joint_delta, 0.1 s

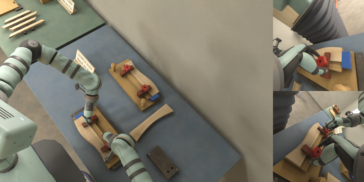R joints 49 39 -70 110 78 -59 6, 340 -9 892, 0 -1 -100, 8 100 -1, 28, tips 12 11 105, 13 67 106, 5 36 62. L joints 67 54 -89 99 137 -71 -75, 345 152 896, -1 1 -100, 72 69 0, 28, tips 12 -11 104, 13 -67 106, 5 -37 61. Torso joints 336. Base. Camera 122 -372 2066, 37 36 -86, 76 -65 5

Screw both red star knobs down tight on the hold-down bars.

R563472483394789436123501t500500500i501500500m500500500 L479575487588383725660499t500500500i500500500m500500501 T499 B500500500
